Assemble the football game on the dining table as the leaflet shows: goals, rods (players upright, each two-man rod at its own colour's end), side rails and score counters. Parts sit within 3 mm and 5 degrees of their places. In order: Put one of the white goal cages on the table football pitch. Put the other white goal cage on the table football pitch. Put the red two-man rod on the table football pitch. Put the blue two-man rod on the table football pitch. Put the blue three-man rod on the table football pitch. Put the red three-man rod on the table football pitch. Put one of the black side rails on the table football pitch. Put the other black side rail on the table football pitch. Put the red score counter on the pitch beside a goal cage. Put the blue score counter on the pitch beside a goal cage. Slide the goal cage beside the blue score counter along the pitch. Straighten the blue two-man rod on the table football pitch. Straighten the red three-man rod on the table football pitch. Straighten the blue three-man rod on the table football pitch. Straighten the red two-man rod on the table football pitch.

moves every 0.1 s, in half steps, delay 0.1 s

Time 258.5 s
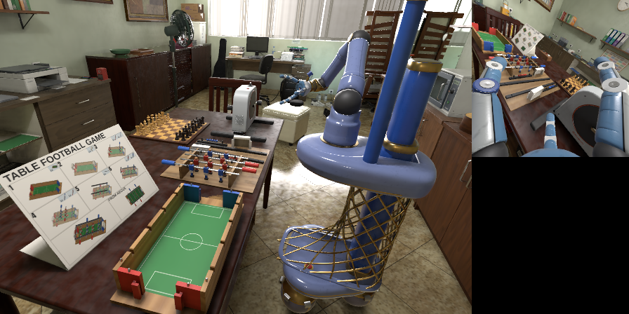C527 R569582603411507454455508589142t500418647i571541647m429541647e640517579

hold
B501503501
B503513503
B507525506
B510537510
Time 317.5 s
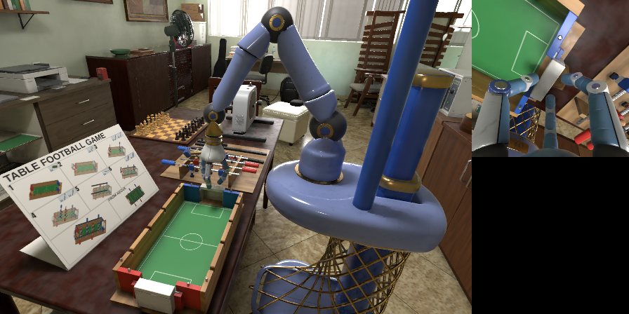C527 R481631457496600491522510597041t500470647i524514647m476514647e531502465

R510446585516504519500t500501500m499500500
R512480615521504523500
R514496628520504521500
R518500630514504515500
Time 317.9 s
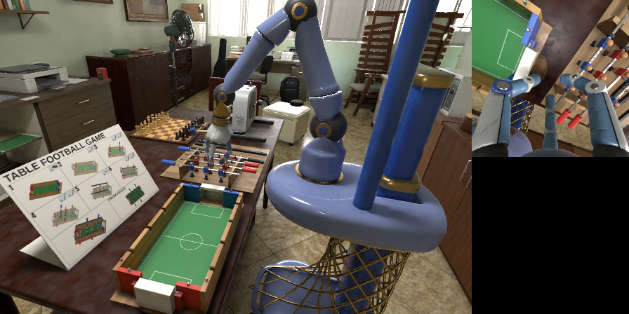C527 R483619477482598503524501597038t500473647i523513647m477513647e547495464

R520500631507504505500
R521506629500504496500
R524518621495504489500e495528577
R521532597495502489500e488534573
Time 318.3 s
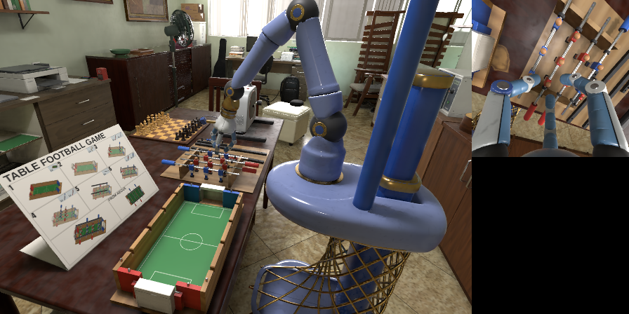C527 R487620504480598506527499596038t500473647i523513647m476513647e547498477

R513544561e481532555
R504546525501500497500e477526534
R501532506
R501518502
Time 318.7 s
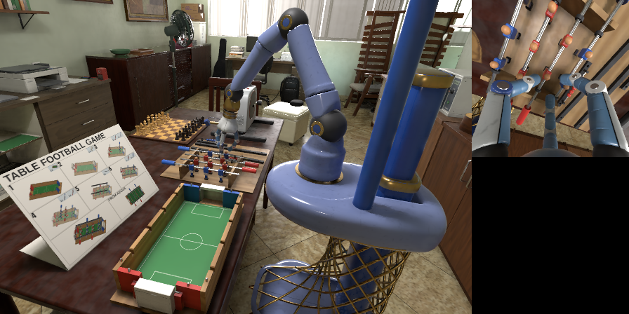C527 R490628515484599504527500596038t500473647i523513647m476513647e544503485

R502508499
hold
hold
hold
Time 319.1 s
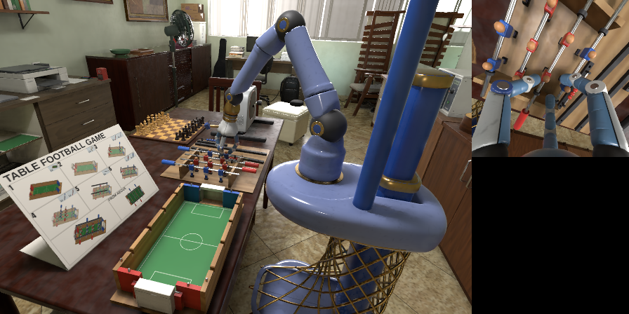C527 R490630515485599505527500596038t500473647i523513647m476513647e543504486

hold
R498518501498500501500
R499536503496500502500
R499542503
R500538500
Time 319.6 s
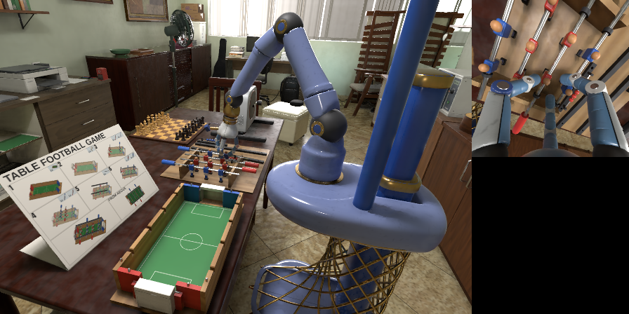C527 R490634515484599503527501596038t500473647i523513647m476513647e542506488

R500528500
R500516500
R500506500
hold
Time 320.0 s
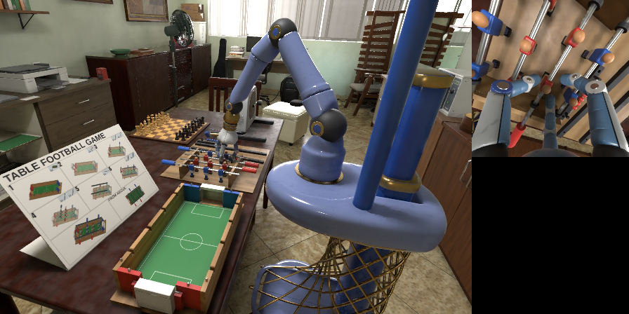C527 R490640516484599503527502596038t500473647i523513647m476513647e539510491

hold
Rt500506500i494497500m505497500
R503500501t500511500i489494500m510495500
Rt500512500i489493500m511494500
Rt500502499i497498498m503498498
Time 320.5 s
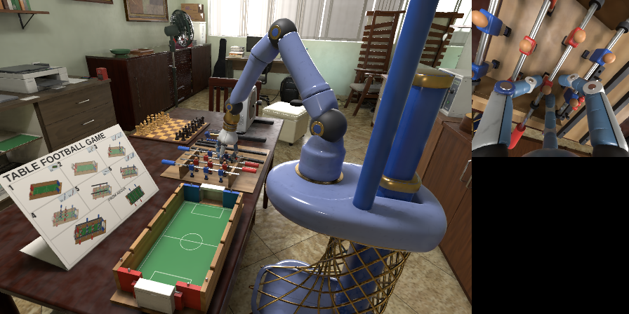C527 R490640515484599503527502596024t500479647i516510647m482510647e539510491

Rt500507495i492495493m508495494
Rt500514491i485491488m515491489
Rt500519489i481489486m519489486
Rt500519490i487490491m514490490
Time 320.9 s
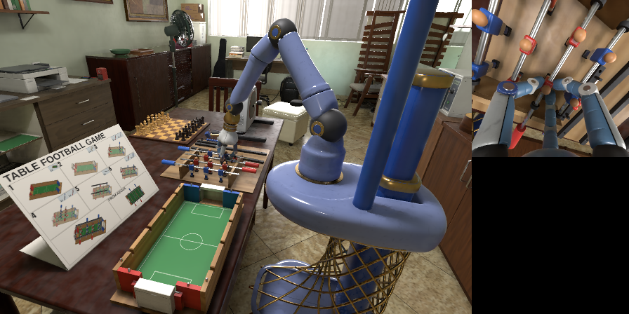C527 R490641515484599503527502596011t500481646i508506642m491507642e539510491

R500484500t500520489i486489490m514490490
R501458502t500520490
R501426497
R501398493
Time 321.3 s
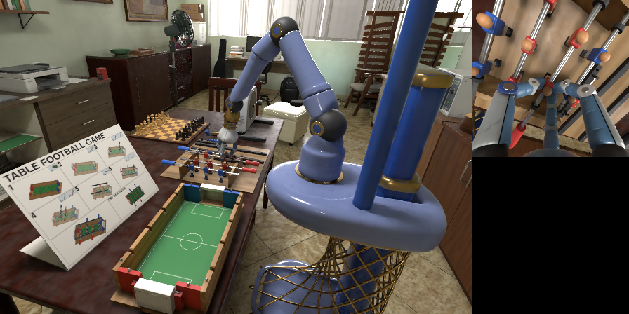C527 R490635516484599503527501596008t500483645i505507641m494507641e543505488

R497400468
R491426426
R485460393497498499500
R484484378
